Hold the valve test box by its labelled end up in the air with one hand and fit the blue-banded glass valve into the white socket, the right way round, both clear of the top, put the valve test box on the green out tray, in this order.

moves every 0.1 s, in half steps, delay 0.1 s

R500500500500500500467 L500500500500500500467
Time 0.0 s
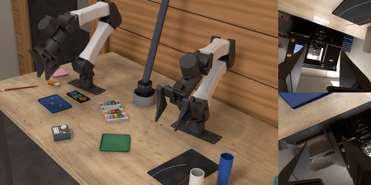C526 R404670611457571444564481426075 L525669521445555437578507438075

R517488501504502495500 L493486504506502503500
R544472504512506488500 L482462513516506507500
R576468506518512480500 L468452521526510513500
R598480509522514475500 L459458529535514516500
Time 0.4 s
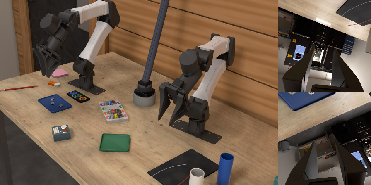C526 R412666611460577450561481423042 L522663523441558444576515436042

R610496514526516473500 L451472536543516518500
R615506514528516472500 L444480540548516518500
R615514514529518471500 L440486540552518521500
R617518512529518471500 L437488542553518522500
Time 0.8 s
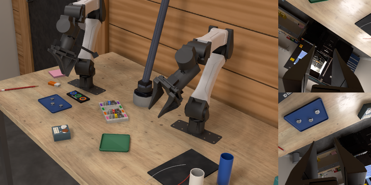C526 R433666613472590468550485414042 L512659529429563469565543437042

R617524512528518472500 L434490546555520526500
R616530511528518472500 L433492549556520525500
R616538511527518470500 L433496549556522525500
R614546512527516470500 L432498547557522526500
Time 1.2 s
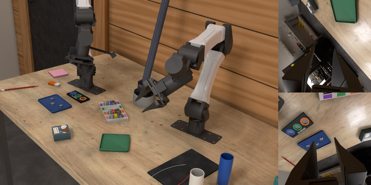C526 R454671615487598487537493408042 L500658538417556501548573451042

R599554511522514475500 L432500547559522525500
R574558507518510483500 L434500546558520524500
R544548504510506489500 L450500537543516518500
R520528502 L473500521525508511500
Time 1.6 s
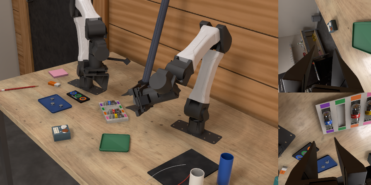C526 R469681617499600499530500405042 L488658546412537529531592476042

hold
hold
R502504499502500499500 L497500502503502501500
R503524489505498497500 L479504515518508508500
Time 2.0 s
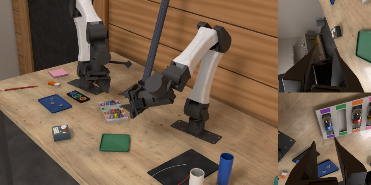C526 R470683617500600500530500405042 L487658547412534532529594479042

R503544477506496494500 L461506528535512516500
R501552478506494494500 L451508536544516520500
R501550486 L451510536544516520500
R500540493503498498500 L457518533541516518500
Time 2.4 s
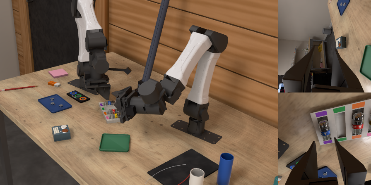C526 R470691614502600504533503406042 L479659553412515545517599501042

R501530497 L464524530534514515500
R502518499 L480520521522510510500
hold
hold
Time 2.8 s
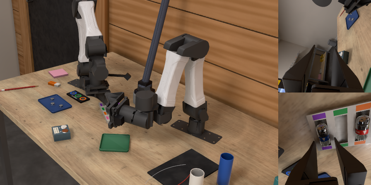C526 R470695613503600504533503406042 L474662556415500552510598516042

R500500500 L501502502500502500500
R500500500500498500497
R502504499499498498500
R502508499499500498497
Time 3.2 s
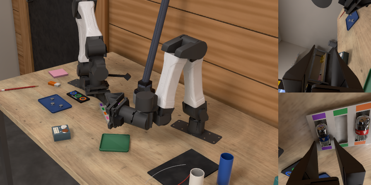C526 R470695613503600504533503406039 L474663557415500552510598516042

hold
R500504500500500500497
hold
R501502502502500499497
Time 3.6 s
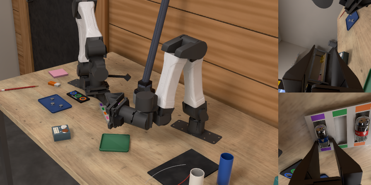C526 R470696613503600504533502406033 L474663557415500552510598516042

hold
R499502503500500500497
hold
R499502503500500500497
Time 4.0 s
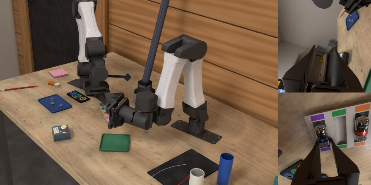C526 R470696613503600503533502406027 L474663557415500552510598516042

hold
R498502501502500499497
hold
R500502500500500500497
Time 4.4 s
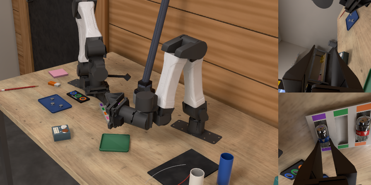C526 R470696613504600504533502406021 L474663557415500552510598516042

hold
R500502500501500502497
hold
R498502501500500500497
hold
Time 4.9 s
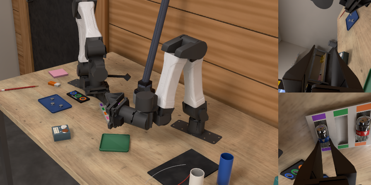C526 R470696613504600504533503406021 L474663557415500552510598516042

hold
R499488498 L496500505
R497472495 L489500509
R490458483497498499500 L484500509
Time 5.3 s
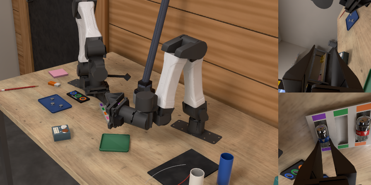C526 R470695613504600504533503406021 L474663557415500553510598516042

R480452466492498495500 L483500510
R471450447482498490500 L483500510
R465448433474496483500 L484502509
R462450425465494476500 L484502509
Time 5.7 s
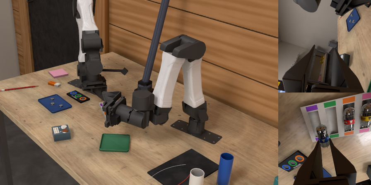C526 R466686606509600497534494406021 L471662559415500553510598516042

R459450419459494473500 L484502509
R458452418455494471500 L486500508
R457452416453492472500 L486500508
R459454415452492470500 L486500508
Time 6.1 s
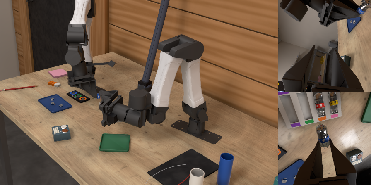C526 R459677591526592472533464413021 L468662561415500553510598516042

R460456417452492470500 L488502507
R462460425455494471500 L490502506
R466462430456494473500 L490502506
R469466435459494473500 L490500506
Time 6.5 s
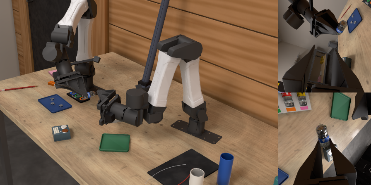C526 R453670577542576451528438427021 L466663562415500553510598516042

R472470445463494477500 L491500505
R481480465477496485500
R491490484489498493500
L497502499
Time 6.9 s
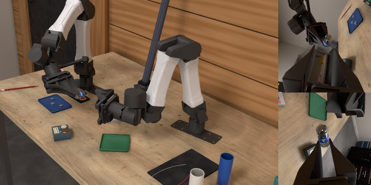C526 R448665567553557438520420443021 L465663563415500553510598516042

hold
L494502501
L471510510498494508500
L444518519496488514493
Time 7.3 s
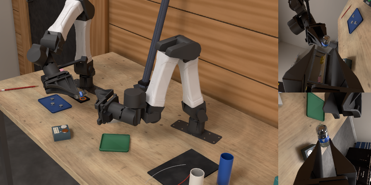C526 R447664567554556437519419445021 L464663563415500553510598516042

L434516525498490513500
L436510529
L448504526
R502500499 L461502521
